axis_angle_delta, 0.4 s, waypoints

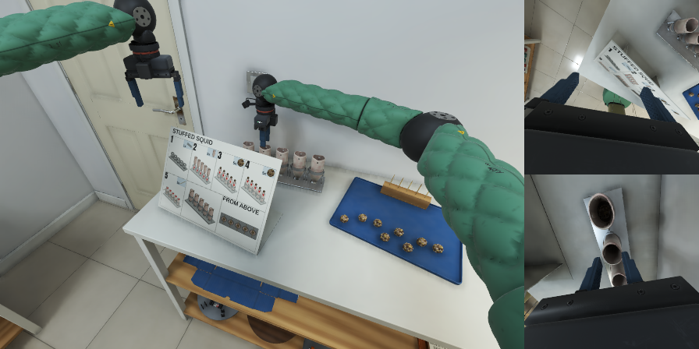R 944 -9 161, 0 0 -100, 94 -34 0, 36. L 806 300 374, 0 0 -100, 0 -100 0, 110. Base. Camera 154 3 637, 77 0 -63, 0 -100 0

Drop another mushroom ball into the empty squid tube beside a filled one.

right position: -5.6 -5.6 1.9; rotation: -0.93 0.23 0.29 0.1; gripper: 3.9
left position: -0.1 -0.1 0.1; rotation: 0.50 -0.87 -0.03 0.1
base: 0.0 0.0 0.0
